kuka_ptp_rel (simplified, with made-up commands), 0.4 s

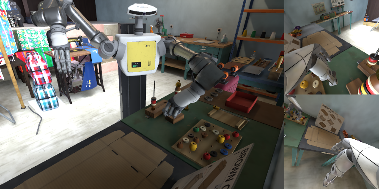R joints 30 147 -46 117 -33 34 162, 424 -473 1079, 0 0 -100, 100 0 0, 104, tips 9 -10 133, 25 112 135, 7 113 135, -11 113 131. L joints 80 24 -51 64 105 -77 -16, 689 -65 900, -36 -8 -93, -25 97 1, 23, tips 15 -23 123, 17 -77 124, 7 -47 80, -11 -43 71. Torso joints 584. Base. Camera 1236 -409 1305, -84 31 -44, 34 94 1

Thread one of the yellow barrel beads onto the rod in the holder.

L: PTP_REL {A1 0.06, A2 0.68, A3 -0.95, A4 -3.82, A5 -6.24, A6 7.28, A7 10.00}
L: GRIP(22.8)
